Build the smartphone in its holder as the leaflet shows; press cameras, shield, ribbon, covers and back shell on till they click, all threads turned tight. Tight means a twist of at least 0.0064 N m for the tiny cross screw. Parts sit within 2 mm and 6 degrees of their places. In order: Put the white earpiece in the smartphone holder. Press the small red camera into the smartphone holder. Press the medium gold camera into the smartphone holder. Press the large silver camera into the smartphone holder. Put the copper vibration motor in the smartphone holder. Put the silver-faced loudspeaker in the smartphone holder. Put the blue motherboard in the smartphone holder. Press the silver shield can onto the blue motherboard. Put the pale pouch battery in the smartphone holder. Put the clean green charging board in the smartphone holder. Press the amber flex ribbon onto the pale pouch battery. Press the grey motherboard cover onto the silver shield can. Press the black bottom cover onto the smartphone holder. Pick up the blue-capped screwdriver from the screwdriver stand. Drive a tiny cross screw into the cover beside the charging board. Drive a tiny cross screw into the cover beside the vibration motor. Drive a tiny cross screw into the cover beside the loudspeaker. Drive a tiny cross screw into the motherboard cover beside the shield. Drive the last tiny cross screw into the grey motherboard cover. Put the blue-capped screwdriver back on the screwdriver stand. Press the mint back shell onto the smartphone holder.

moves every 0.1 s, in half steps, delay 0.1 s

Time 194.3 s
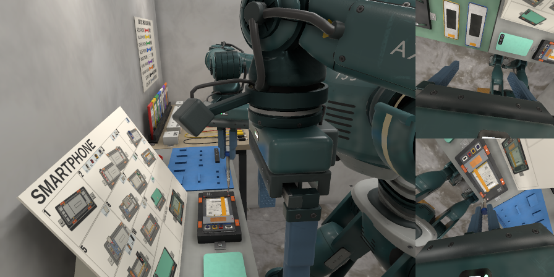C520 R510570411500600499407500537013e510517486 L517549314501600500499500600110e566515260

R502510504501610498500e503486502
R501510503501614498500e502490504
R501510503499616497500e503490502
R499510502499616497500
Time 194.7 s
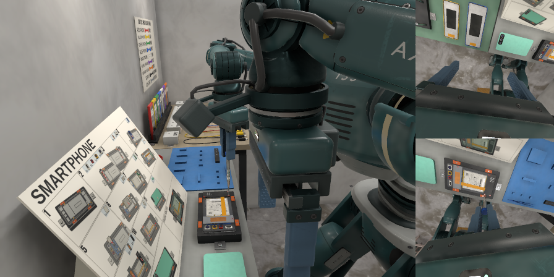C520 R510570411500600499465501594013e511514487 L517549314501600500499500600110e566515260

R502510501501616498500
R502510501501616498500
R502510501501616498500e503484499
R502510501501614498500e504480498
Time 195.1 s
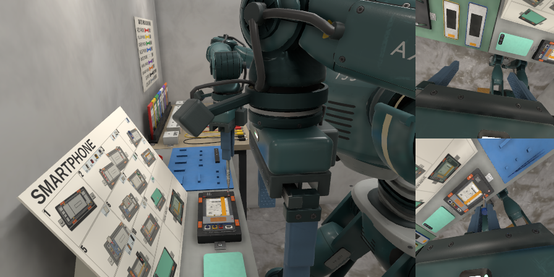C520 R510570411500600499550500587013e512511487 L517549314501600500499500600110e566515260

R502510501500616500500
R502510501500616500500
R501510503501614498500
R501510503501616498500e504484498
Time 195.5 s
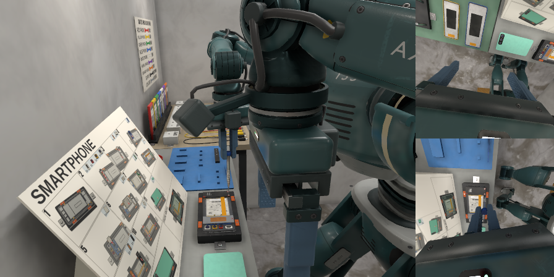C520 R510570411500600499598500518013e513507487 L517549314501600500499500600110e566515260

R502508501501618498500e505480496
R502508501501616498500e504482498
R500508500501614498500e503482495
R502508501501614498500e505482496
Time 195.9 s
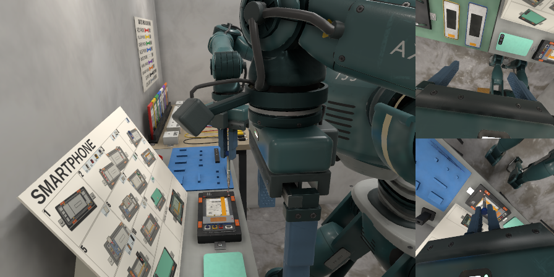C520 R510570411500600499577499436013e514503486 L517548314501600500499500600110e566515260

R502508501500616500500e505482496
R502508501500616500500e505482496
R501508503501616498500e506480494
R501508503501616498500e507480492
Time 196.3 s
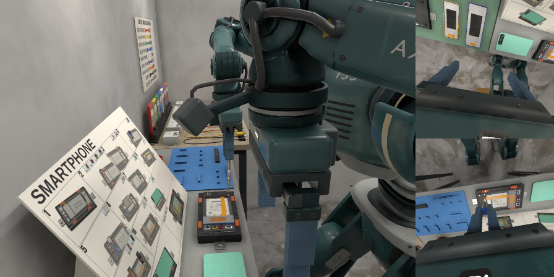C520 R510570411500600499499499400013e515499485 L517549314501600500499500600110e566514260

R500508500501616498500e506478490
R500508500501614498500e506478490
R502508501501614498500e508476491
R501508503500608500500
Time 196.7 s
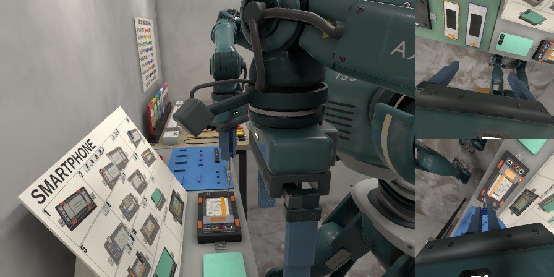C520 R510570411501600499423500436013e517493483 L517549314501600500499500600110e566515260

R501504503501568498500
R499498502
R500490500501504498500
R501484498
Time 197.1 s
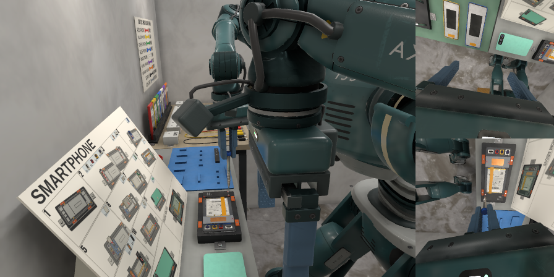C520 R509570411501600499404501472013e519490483 L517549314501600500499500600110e566515260

hold
hold
hold
R500500500500452500500
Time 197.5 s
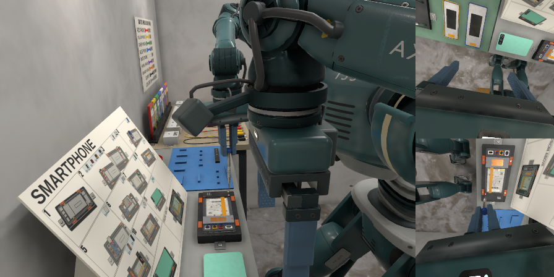C520 R510568411501600499404501472013e519489483 L517549314501600500499500600110e566515260

R500500500500404500500
R497500501500386500500
R497500501499386502500e491522507
R500500500499386502500
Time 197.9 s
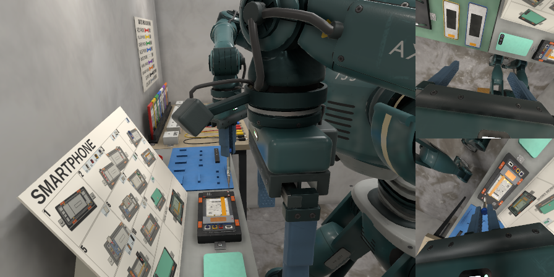C520 R509568411501600500444500417013e517494484 L517549314501600500499500600110e566515260

R500500500500386500500
R500500500500386500500
R500500500500386500500e493520503
R500500500500386500500
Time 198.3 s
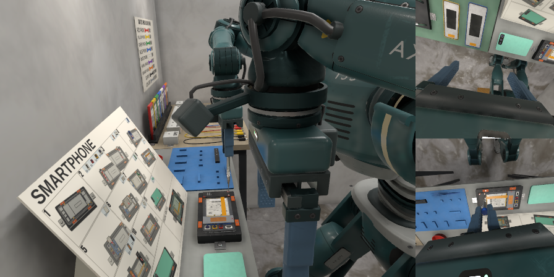C520 R509568411501600500527499404013e515499485 L517549314501600500499500600110e566515260

R498500499500386500500
R497500501500388500500
R500502500500386500500e495516501
R500502500500384500500
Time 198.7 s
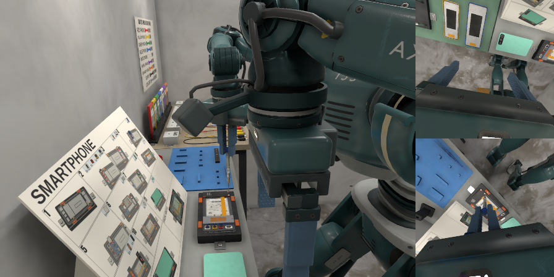C520 R509568411501600500591499459013e513504486 L517549314501600500499500600110e566515260

R500500500500384500500
R500500500500386500500
R498500499500386500500e496514500
R498500499500386500500
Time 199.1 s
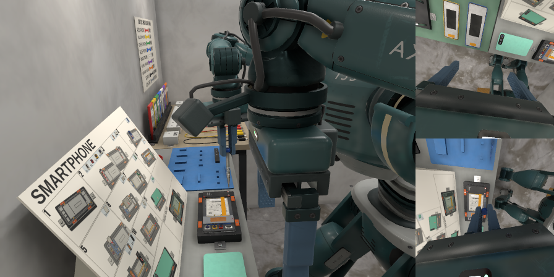C520 R509568411500600500590500544013e512509487 L517549314501600500499500600110e566515260

R501500498500384500500
R500500500501384498500
R500500500500386500500e497512498
R500500500500386500500
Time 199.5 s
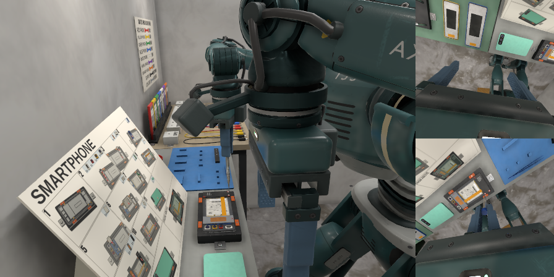C520 R509568411501600500523500597013e511513486 L517549314501600500499500600110e566515260

R500500500500386500500
R498504499500386500500
R498506499502386501500e496516500
R500506500502386501500
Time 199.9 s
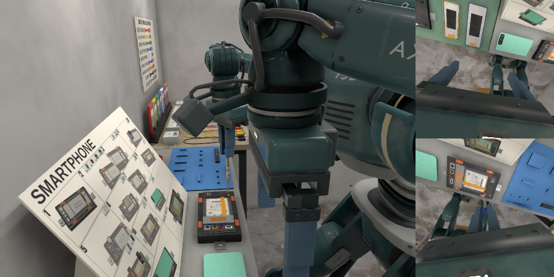C520 R509568411501600499441501580013e510517486 L517549314501600500499500600110e566514260

R500506500500394500500e498512499
R502506501500436500500
R504506500500478500500
R504504500500496500500
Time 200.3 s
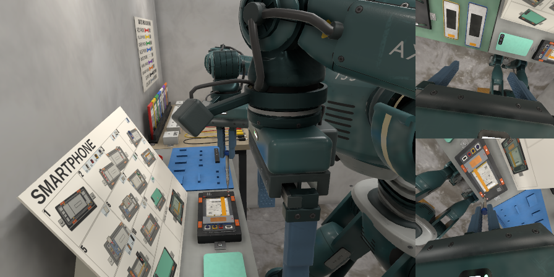C520 R509569411501600500405501532013e510519486 L517549314501600500499500600110e566515260

hold
R500502500
R500502500
R500502500
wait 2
R500506500
R502508501500508500500
R501508503500548500500
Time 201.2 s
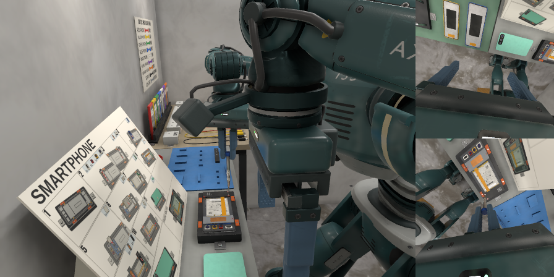C520 R510570411501600500405501530013e510519486 L517549314501600500499500600110e566515260

R501508503500594500500
R501508503501614498500e502490501
R501508503499616497500e503488502
R499508502499618497500e503488502
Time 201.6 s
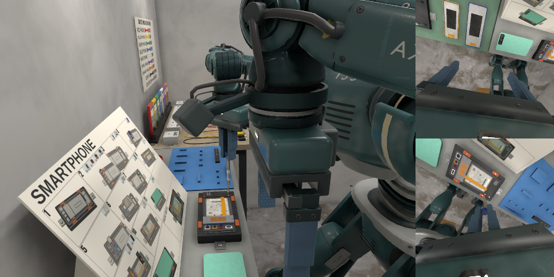C520 R510570411500600500437500578013e510518487 L517549314501600500499500600110e566515260

R502508501501618498500e502488501
R502508501501620498500e501492498
R502508501500618500500e503488499
R502508501500618500500
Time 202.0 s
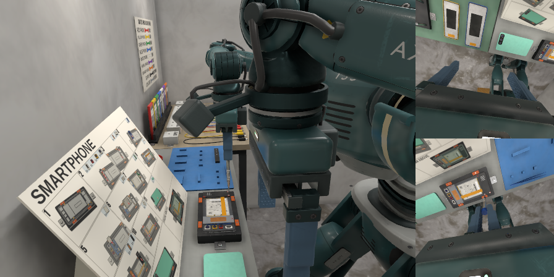C520 R510570411500600499521500598013e511515487 L517549314501600500499500600110e566515260

R502508501501618498500
R502508501501620498500
R501508503501618498500e503486499
R501508503500618500500e504482500
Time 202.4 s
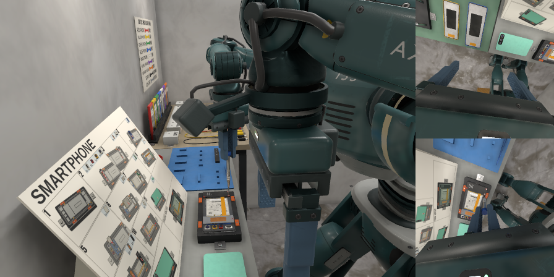C520 R510570411500600500590500545013e511512487 L517549314501600500499500600110e566515260

R502508501500618500500e504482498
R502508501501616498500
R500508500499618497500
R500508500498620499500
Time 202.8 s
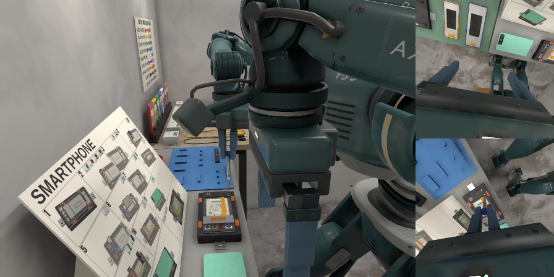C520 R510570411500600500591500459013e512508486 L517549314501600500499500600110e566515260

R502508501500618500500e505482496
R502508501501618498500e505478496
R502508501501616498500e503484495
R502508501501618498500e505482496
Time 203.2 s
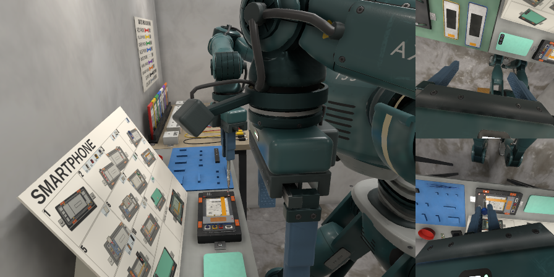C520 R510570411500600499524499403013e514504486 L517549314501600500499500600110e566515260

R502508501501618498500e506480494
R499508502501618498500e504482493
R499508502501618498500e505480496
R501508503500618500500e507478492
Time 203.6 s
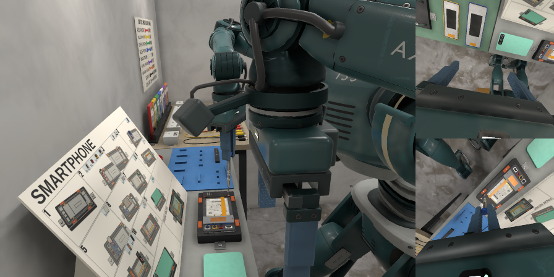C520 R510570411501600499439500420013e515499485 L517549314501600500499500600110e566515260

R502508501500610500500
R502504501501570498500
R500498500
R500490500
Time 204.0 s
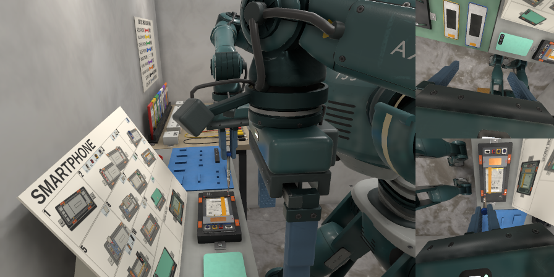C520 R510570411500600499402500481013e517495484 L517549314501600500499500600110e566515260

R500484500
hold
R500496500
hold
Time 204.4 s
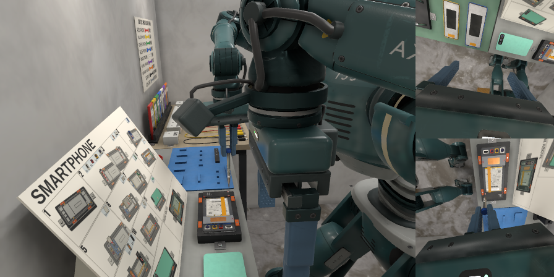C520 R510568411501600499402501483013e517494484 L517549314501600500499500600110e566515260

hold
R500500500500454500500
R500500500500408500500
R498502499500394500500
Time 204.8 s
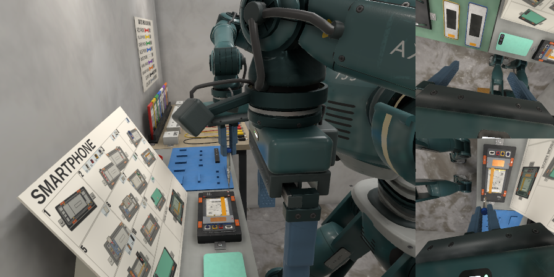C520 R510568411501600500409501459013e517495485 L517549314501600500499500600110e566515260

R498500499500392500500e493518503
R500500500500390500500
R500500500499390502500
R500500500499392502500
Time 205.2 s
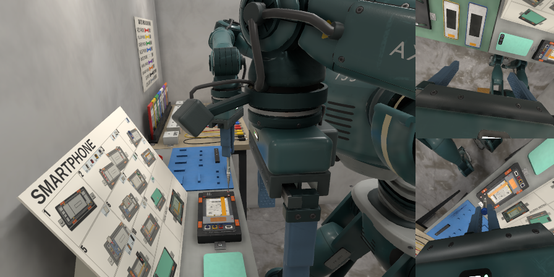C520 R510568411501600500469500405013e515500485 L517549314501600500499500600110e566515260

R499500502500392500500
R498500499500390500500e494516499
R498500499500392500500
R500500500500392500500
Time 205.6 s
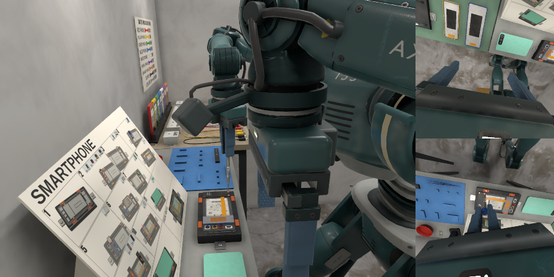C520 R509568411501600499549499413013e513505486 L517549314501600500499500600110e566515260

R500502500500392500500
R500502500500390500500e496514500
R500500500500390500500
R498500499500392500500
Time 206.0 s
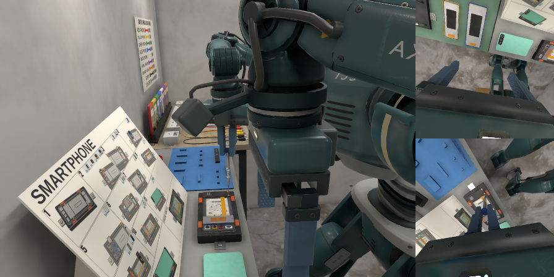C520 R509568411501600500597499477013e512509486 L517549314501600500499500600110e566515260

R498500499500392500500
R500500500500390500500e497512498
R500500500500392500500
R500500500500392500500
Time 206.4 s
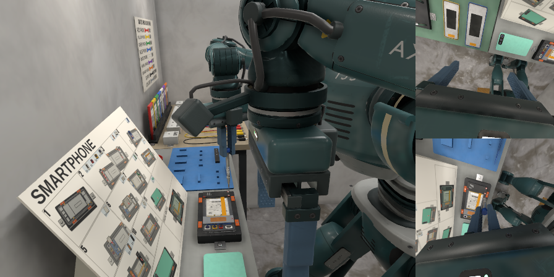C520 R509568411501600499582500557013e511513486 L517549314501600500499500600110e566514260

R498500499500392500500
R498500499500390500500e498508496
R500500500500392500500
R500500500500392500500
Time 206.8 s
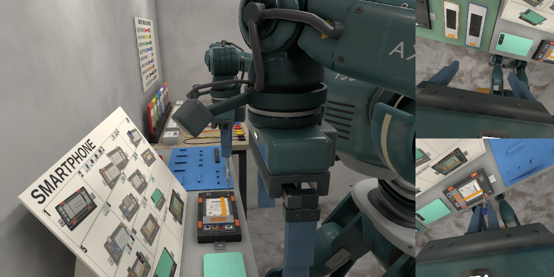C520 R509568411501600499513501599013e510516486 L517549314501600500499500600110e566515260

R500500500502390501500
R498504499502392501500
R498506499500392500500e498510499
R500508500500390500500
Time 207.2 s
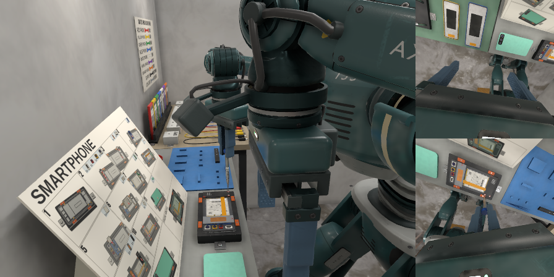C520 R509568411500600500444500583013e509519486 L517549314501600500499500600110e566515260

R500508500500398500500
R503506499500436500500
R504504500
hold
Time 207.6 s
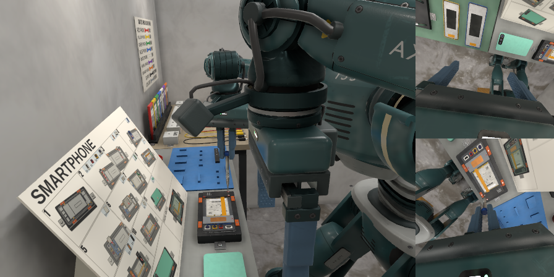C520 R509570410501600499404501527013e509522486 L517549314501600500499500600110e566515260

R502502501500500500500
R502504501
hold
hold
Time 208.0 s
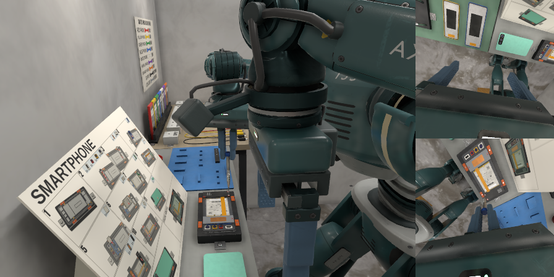C520 R510570411500600499404501527013e509522486 L517549314501600500499500600110e566515260

R500506500
R502508501501508498500
R501510503501550498500
R501510505500594500500
R501510505501614498500e503492507
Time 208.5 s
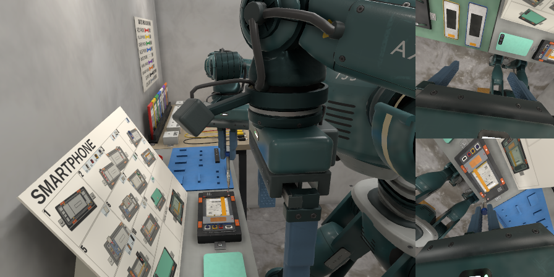C520 R510570411500600499406500534013e509522486 L517549314501600500499500600110e566515260

R501510503501616498500e502488501
R500510500501618498500e501492503
R502510501500618500500e502492501
R502510501500618500500e502490501
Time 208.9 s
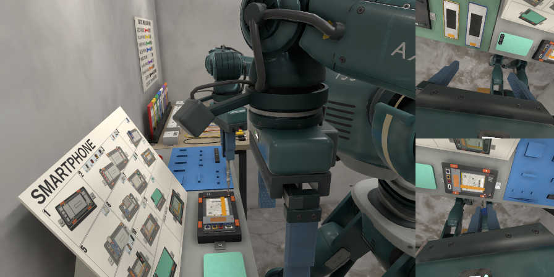C520 R510570411500600500474500596013e510519487 L517549314501600500499500600110e566515260

R500508500499618497500e502492501
R500508500499618497500e502492501
R502508501500618500500e502492501
R502508501500618500500e502490501
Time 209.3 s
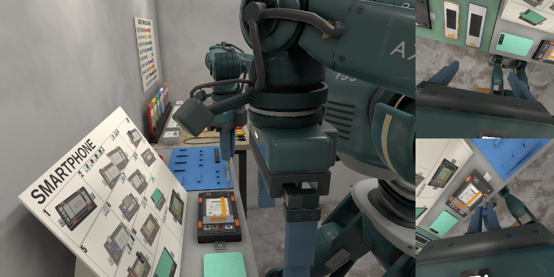C520 R510570411501600499559500581013e510517487 L517549314501600500499500600110e566515260

R502508501501618498500e501492503
R502508501499618497500e503490499
R502508501501620498500e502490501
R500508500501618498500e501488498
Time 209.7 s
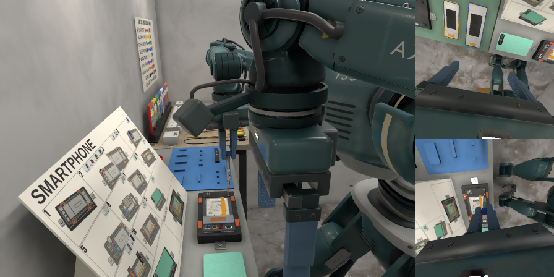C520 R510570411500600499599500516013e511514487 L517549314501600500499500600110e566515260

R500508500501618498500e501488498
R502508501500618500500e503486499
R502508501500616500500e503486499
R502508501501618498500e503486499
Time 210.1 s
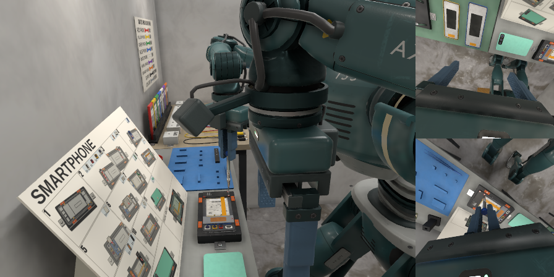C520 R510570411500600499567499426013e512510487 L517549314501600500499500600110e566515260

R502508501499620497500e504486498
R502508501501620498500e503486499
R502508501501618498500e502486497
R500508500501618498500e504482498
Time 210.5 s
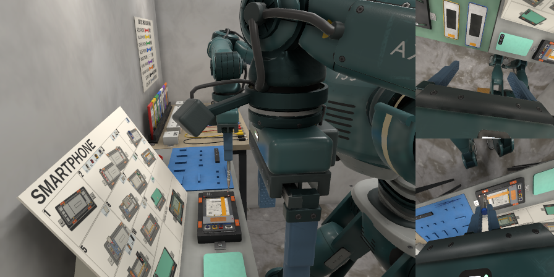C520 R510570411500600499484499401013e513507486 L517549314501600500499500600110e566515260

R500508500501618498500
R502508501501618498500
R501508503500610500500
R501504503500570500500
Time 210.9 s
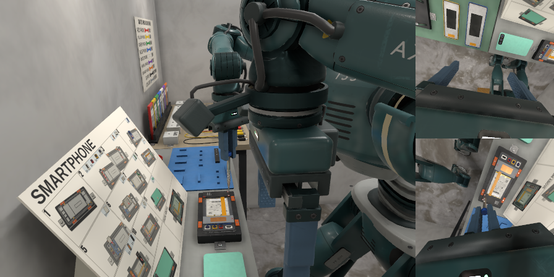C520 R510570411500600499413500450013e514503486 L517549314501600500499500600110e566515260

R499498502501526498500
R500490500
R500484500
R500490500
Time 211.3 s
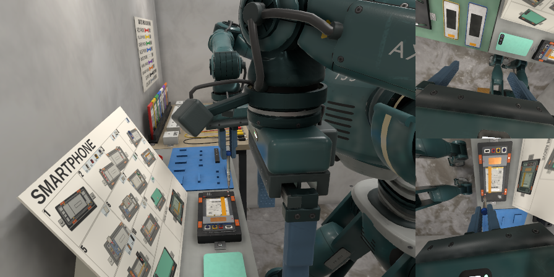C520 R510569411501600500402501480013e515501485 L517549314501600500499500600110e566515260

hold
hold
hold
R500500500500454500500
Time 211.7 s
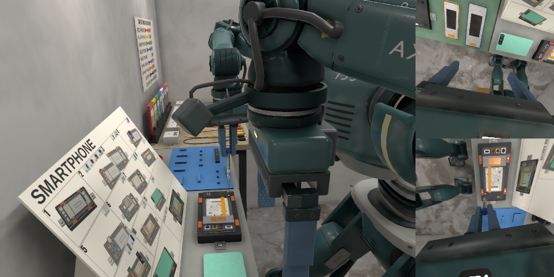C520 R510568411501600500402501480013e515500486 L517549314501600500499500600110e566515260

R500500500500408500500
R500500500500394500500e495516501
R500500500500390500500
R498500499500390500500
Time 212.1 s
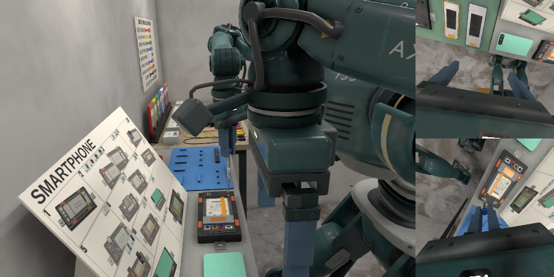C520 R510568411501600500427500432013e514503486 L517549314501600500499500600110e566515260

R498500499500392500500
R500500500500392500500e496514502
R500500500500390500500
R500500500500390500500
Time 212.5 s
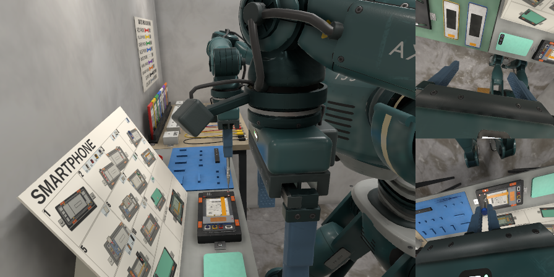C520 R509568411501600500502500400013e513507486 L517549314501600500499500600110e566515260

R500500500500392500500
R500500500500392500500e496516500
R500500500500390500500
R498500499500390500500
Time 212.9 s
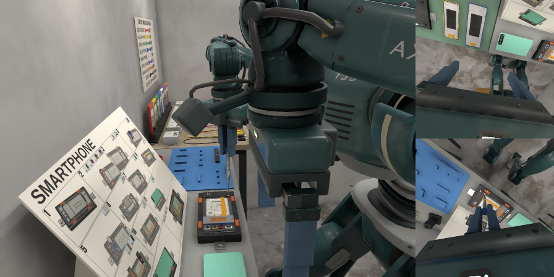C520 R509568411501600500582499442013e511511486 L517549314501600500499500600110e566515260

R497502501500390500500e497514501
R500500500500392500500
R500500500500390500500
R500500500500392500500e498510499
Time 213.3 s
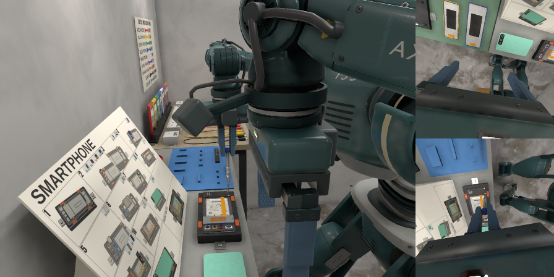C520 R509568411500600500598500522013e511515487 L517549314501600500499500600110e566515260

R498500499500390500500
R498500499500390500500
R500500500501392498500
R500500500501392498500
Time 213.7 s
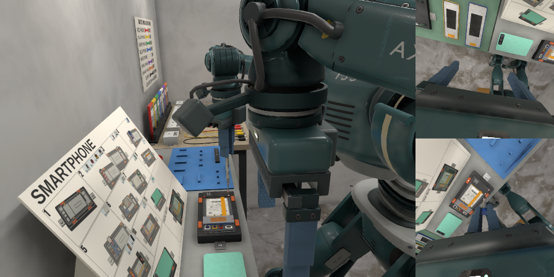C520 R509568411501600499549500587013e510518486 L517549314501600500499500600110e566515260

R500500500500390500500e498508499
R500500500500392500500
R500500500500392500500
R498504499500390500500
